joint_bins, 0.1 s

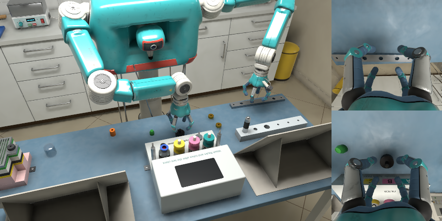R joints 65 3 -84 87 63 -83 53, 295 73 61, 0 0 -100, 71 70 0, 59, tips 0 -36 123, 36 0 123, 0 36 123, -36 0 123. L joints 44 101 -92 130 -115 45 1, 223 461 82, 0 0 -100, 68 -74 0, 65, tips 0 39 123, 39 0 123, 0 -39 123, -39 0 123. Torso joints 589. Base. Camera 1069 -172 838, -74 18 -65, 25 97 -2

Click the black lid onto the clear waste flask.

128 128 128 128 128 128 128 120 128 128 128 128 128 128 128 128 128 128 128 128 121 129 124 120 127 116 120 132 128 128 128 128 128 128 128 128 128 128 128 128 128 128 128 128
